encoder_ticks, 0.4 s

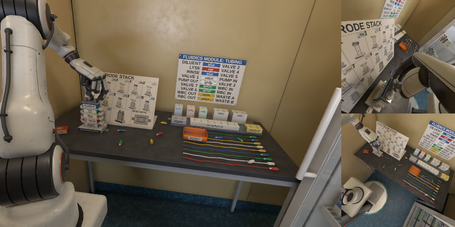R joints -26 21 85 -68 107 82, 611 119 182, 1 1 -100, 9 -100 0, 12, tips 18 49 175, 34 81 177, 8 84 177, -15 61 80, -31 60 72. Torso joints 463. Base. Camera -233 -302 500, 92 4 -39, 8 -99 9
1755,2288,3014,1270,3266,2985,12,18,49,175,34,81,177,8,84,177,-15,61,80,-31,60,72,463,0,0,2048

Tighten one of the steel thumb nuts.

1768,2356,2917,1233,3429,3009,0,28,72,167,31,71,173,8,72,172,-14,61,79,-30,59,72,463,0,0,2048
